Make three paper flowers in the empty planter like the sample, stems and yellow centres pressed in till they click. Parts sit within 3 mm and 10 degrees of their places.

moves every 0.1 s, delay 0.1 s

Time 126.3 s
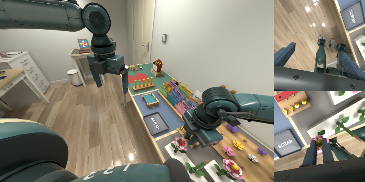C538 R550593288500600500519500402013e618528255 L475552320500600500594500467110e403494295

R496498501500500500500
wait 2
R501500500
hold
R501500500
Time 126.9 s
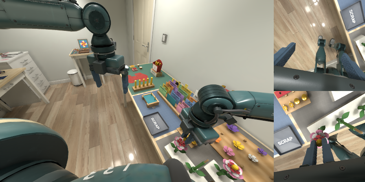C538 R548592289500600500519500402013e616527258 L475552320500600500594500467110e403494295

R501500500
hold
hold
R498503500
R495505500
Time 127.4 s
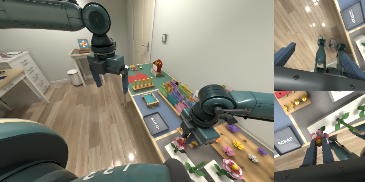C538 R548592289500600500519500402013e616527258 L475552320500600500594500467110e403494295

R494507500
R495508501
R497507501
R499504500
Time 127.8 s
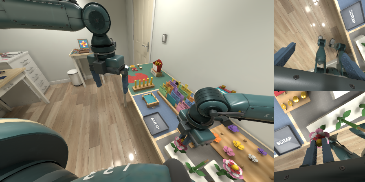C538 R546594289500600500519500402013e614529260 L475552320500600500594500467110e403494295

R500504500
R501505500
R500504500
hold
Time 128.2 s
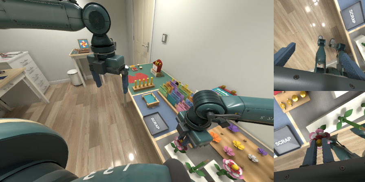C538 R546597289500600500519500402013e614530260 L475552320500600500594500467110e403494295

hold
hold
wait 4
R500500500500500500510
R500500500500500500509
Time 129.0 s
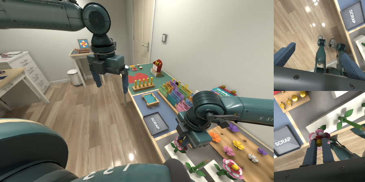C538 R546597289500600500519500402013e614530260 L475552320500600500594500467110e403494295

hold
hold
R500497500
R500492500
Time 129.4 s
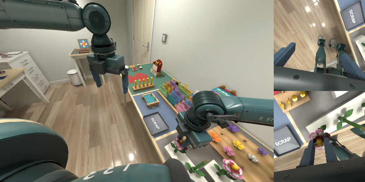C538 R546597289500600500519500402022e614530260 L475552320500600500594500467110e403494295

R500490500
R500493500
hold
hold
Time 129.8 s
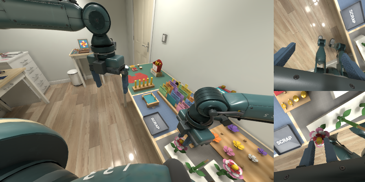C538 R546594289500600500519500402022e614528260 L475552320500600500594500467110e403494295

R500500500500500500478
hold
hold
hold
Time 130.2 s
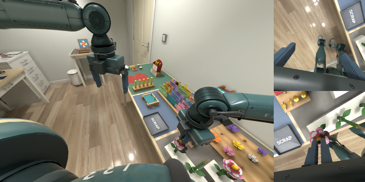C538 R546594289500600500519500402004e614528260 L475552320500600500594500467110e403494295

hold
R500503500
R500505500
R500504500
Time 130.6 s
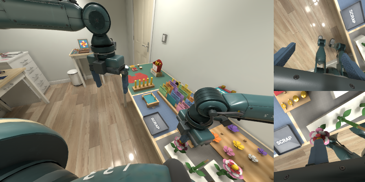C538 R546594289500600500519500402000e614529260 L475552320500600500594500467110e403494295

R500503500
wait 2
R500507500
R500510500
R501513499
R501516500
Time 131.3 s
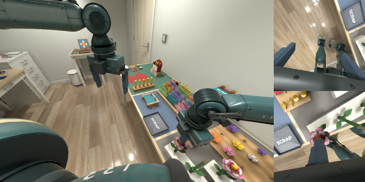C538 R546595289500600501519501402000e614529260 L475552320500600500594500467110e403494295

R501518499
R501519499
hold
R501518499
R501511499
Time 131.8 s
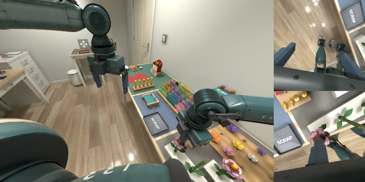C538 R546595290500600501519501402000e615530261 L475552320500600500594500467110e404494296

R502504499
R501502500
hold
hold
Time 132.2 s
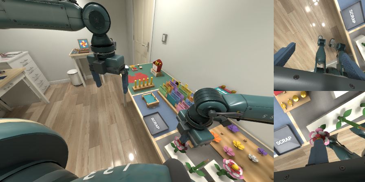C538 R546594289500600500519500402000e614529260 L475552320500600500595500467110e403494295

hold
R501493500
R503485501
R513490504
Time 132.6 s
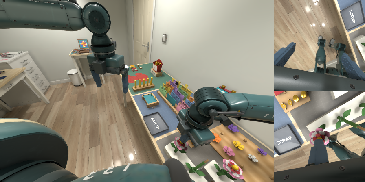C538 R546594289500600500519500402000e614529260 L475552320500600500594500467110e403494295

R526501508500500500540
R539509513500500500540e518505476
R547513515500500500540e518506473
R550516516500500500540e516508474
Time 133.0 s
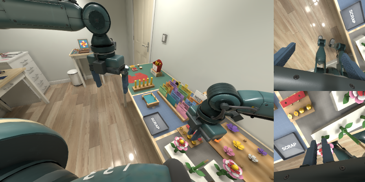C538 R559593293500600500519500402018e619529253 L475552320500600500594500467110e403494295

R551516516500500500540
R551516517
R550516517
R550516516
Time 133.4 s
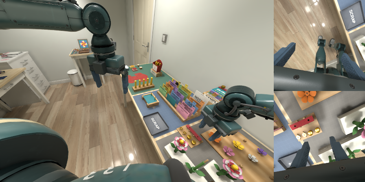C538 R580600300500600500519500402054e626533243 L475552320500600500594500467110e403494295

R550516516
R551517517
R550517517
R550516516
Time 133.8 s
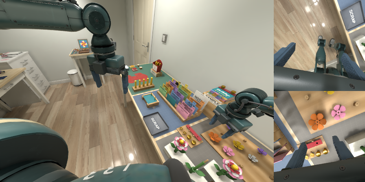C538 R602607308500600500519500402062e628537239 L475552320500600500594500467110e403494295

R550516517
R550516517
R550516517e493507517
R549516517
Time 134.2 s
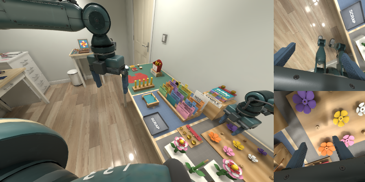C538 R624614314500600500518500402062e627541241 L475552320500600500594500467110e403494295

R546514517
R537512514
R527508510
R514504506
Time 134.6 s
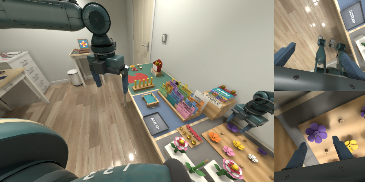C538 R641620320500600500518500402062e621545250 L475552320500600500594500467110e403494295

hold
hold
hold
R499509501500499500500
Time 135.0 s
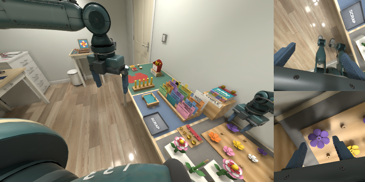C538 R645621322500600500519500402062e619547253 L475552320500600500594500467110e403494295

R498518501
R498518501
R499511501
R500505500
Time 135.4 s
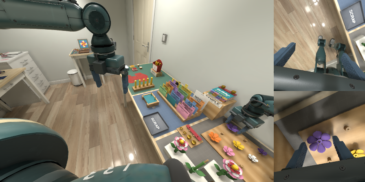C538 R644627322500600500519500402062e618550255 L475552320500600500594500467110e403494295

hold
hold
R500500500500500500497
R500500500500500500496
hold
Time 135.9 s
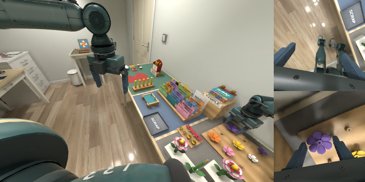C538 R644627322500600500520500402059e618550255 L475552320500600500594500467110e403494295

R500500500500500500497
hold
R500500500500500500497
hold
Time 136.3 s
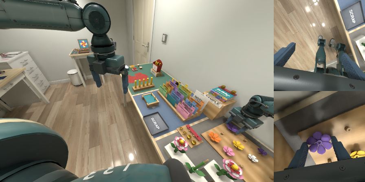C538 R644627322500600500520500402055e618550255 L475552320500600500594500467110e403494295

hold
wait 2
R499490499
R497478497
R491470489
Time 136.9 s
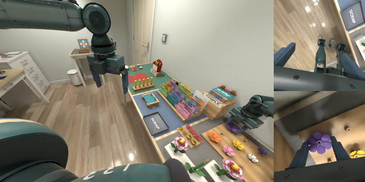C538 R644626322500600500520500402052e618550254 L475552320500600500594500467110e403494295

R485469481
R481470476
R480473475
R483479479
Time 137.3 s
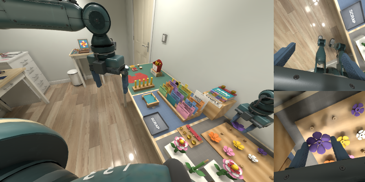C538 R638613315501600500520500402052e626541242 L475552320500600500594500467110e403494295

R489485486
R494492493
hold
hold
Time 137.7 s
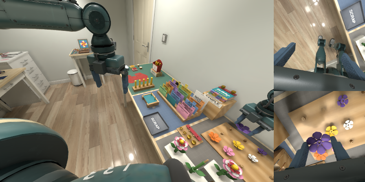C538 R633606308500600500520500402052e629538234 L475552320500600500594500467110e403494295

hold
hold
R500500500 B500500499
B498498491
B496495475
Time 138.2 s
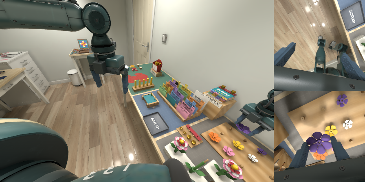C538 R633606308500600500520500402052e629538235 L475552320500600500594500467110e403494295

B493492458
B491489444
B489487436
B488487434
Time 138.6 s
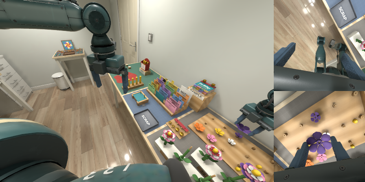C538 R633606308500600500520500402052e628538238 L475552320500600500594500467110e401494293

B489488437
B490490444
B493492457
B496495474
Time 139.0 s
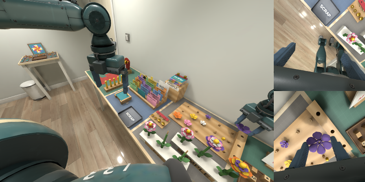C538 R633606308500600500520500402052e628538237 L475552320500600500595500467110e402494294

hold
hold
hold
hold
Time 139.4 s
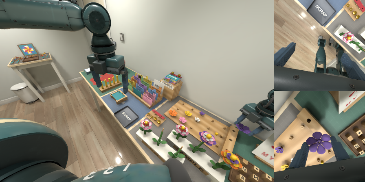C538 R633606308500600500520500402052e629538234 L475552320500600500595500467110e404494295

hold
R492491499500499500500
R481481498
R468475497500498500500
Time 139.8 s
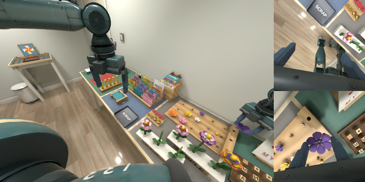C538 R631603308500600500521500402052e629537234 L475552320500600500594500467110e403494295

R459473496
R452474495500498500500
R449477494
R448479494500498500500
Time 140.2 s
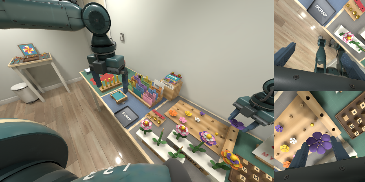C538 R613592306500600501523500403052e629533233 L475552320500600500595500467110e403494295

R447480494e495488512
R447482494499499501500
R447484494499498501500
R446486495
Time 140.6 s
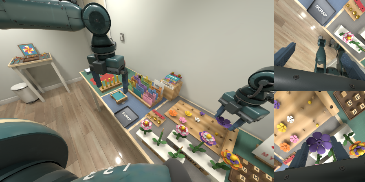C538 R590584303500600500525500403052e628529237 L475552320500600500594500467110e403494295

R445486495500498500500
R445488494500498500500e484487527
R445490494e482487528
R445493494500498500500e478489531
